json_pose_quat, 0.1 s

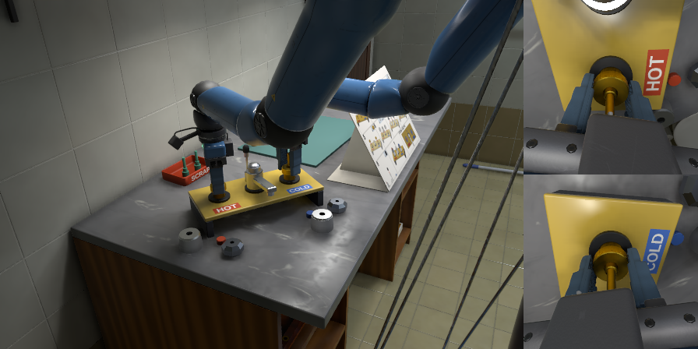R 554 -55 94, 0 0 -100, -100 0 0, 38. L 606 137 95, 0 0 -100, -89 47 0, 38. Base. Camera -223 631 601, 71 -54 -45, -63 -78 -5
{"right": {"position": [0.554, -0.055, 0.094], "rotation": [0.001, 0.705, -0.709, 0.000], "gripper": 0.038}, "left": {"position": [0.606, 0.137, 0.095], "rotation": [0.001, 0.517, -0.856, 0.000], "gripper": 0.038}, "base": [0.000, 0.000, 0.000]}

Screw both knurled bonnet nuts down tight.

{"right": {"rotation": [0.001, 0.528, -0.849, -0.001], "gripper": 0.029}, "left": {"position": [0.607, 0.136, 0.094], "rotation": [0.001, 0.311, -0.950, 0.000], "gripper": 0.029}}
